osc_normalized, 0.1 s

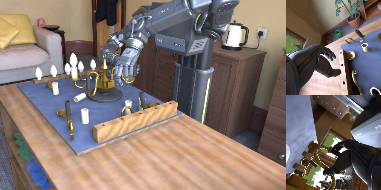R 336 -61 132, 55 81 -19, -81 57 10, 70, tips 13 0 105, 20 82 105, 5 83 105, -9 36 47, -18 35 43. L 541 152 197, 0 0 -100, -94 -34 0, 36, tips 13 -15 105, 20 -64 106, 5 -64 105, -8 -34 56, -18 -33 50. Base. Camera 1094 820 521, -64 -65 -40, -73 69 4

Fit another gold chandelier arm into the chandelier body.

[0.002, 0.005, -0.028, 0.031, 0.013, -0.014, -0.35, 0.000, 0.000, 0.000, 0.000, 0.000, 0.000, 0.000, 0.000, 0.000, 0.000, 0.000, 0.000, 0.000, 0.000, 0.000, 0.000, 0.000, 0.000, 0.000, 0.000, 0.000, 0.09, 0.000, 0.000, 0.000, 0.000, 0.000, 0.000, 0.000, 0.000, 0.000, 0.000, 0.000, 0.000, 0.000, 0.000, 0.000, 0.000, 0.000, 0.000]
